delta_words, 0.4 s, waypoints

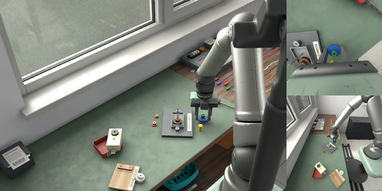R 204 1000 1118, 0 100 0, 99 0 -10, 42. Base. Camera 1026, -3 61 79, 100 6 0

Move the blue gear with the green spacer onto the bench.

R down 5 close 5
